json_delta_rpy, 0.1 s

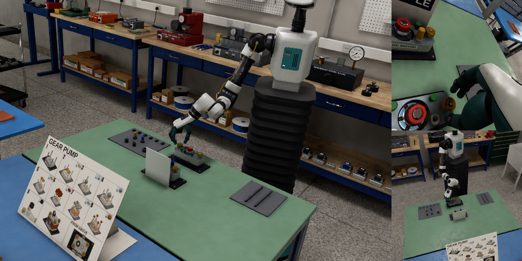R 443 -440 93, 1 -1 -100, 44 -90 1, 32, tips 15 23 124, 24 70 125, 6 69 125, -10 41 62, -21 39 56. Base. Camera 1978 -21 905, -88 -20 -43, -26 96 9

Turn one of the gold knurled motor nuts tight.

{"arm": {"grip": 0.32, "ring": {"ring_x": 0.1, "ring_y": 0.0, "ring_z": 1.3}}}
